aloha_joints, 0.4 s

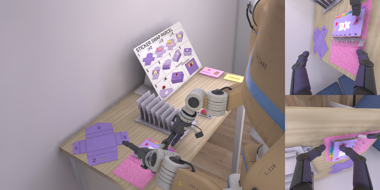R joints -4 -5 -36 101 54 -67 -78, 358 -131 31, 44 6 -90, 49 82 29, 37, tips 0 -27 146, 0 26 146. L joints 31 14 -56 76 -25 -22 59, 462 -23 77, 45 -66 -60, -66 21 -72, 126, tips 0 75 146, 0 -74 147. Torso joints 609. Base. Camera 293 706 820, 15 -83 -54, -99 -11 -10
[0.547, 0.237, -0.981, 1.318, -0.435, -0.381, 1.038, 1.00, 0.000, 0.075, 0.146, 0.000, -0.074, 0.147, -0.069, -0.090, -0.627, 1.763, 0.948, -1.173, -1.364, 0.29, 0.000, -0.027, 0.146, 0.000, 0.026, 0.146, 0.609, 0.000, 0.000, 0.000]

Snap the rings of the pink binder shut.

[0.540, 0.208, -0.996, 1.302, -0.416, -0.388, 1.022, 1.00, 0.000, 0.075, 0.146, 0.000, -0.074, 0.147, -0.101, -0.120, -0.563, 1.719, 0.828, -1.118, -1.313, 0.29, 0.000, -0.027, 0.146, 0.000, 0.026, 0.146, 0.609, 0.000, 0.000, 0.000]
